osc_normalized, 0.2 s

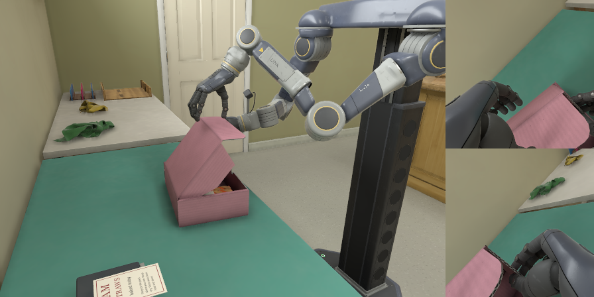R 524 -205 156, 90 28 -34, 30 -95 0, 2, tips 16 37 124, 21 54 125, 4 52 125, -13 48 121, -28 50 110. L 531 -114 252, 0 0 -100, -97 23 0, 66, tips 14 -6 124, 21 -87 126, 4 -87 125, -12 -88 122, -27 -89 109. Base. Camera 891 715 485, -41 -84 -35, -90 44 0

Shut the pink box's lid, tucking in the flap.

[0.000, 0.000, 0.000, 0.000, 0.000, 0.000, 1.00, -0.010, 0.000, -0.004, 0.000, 0.000, 0.000, 0.000, 0.000, 0.000, 0.000, 0.000, 0.000, 0.000, 0.000, 0.000, -0.023, 0.005, -0.089, 0.020, 0.098, 0.086, -0.38, 0.000, 0.000, 0.000, 0.000, 0.000, 0.000, 0.000, 0.000, 0.000, 0.000, 0.000, 0.000, 0.000, 0.000, 0.000, 0.000, 0.000, 0.000]
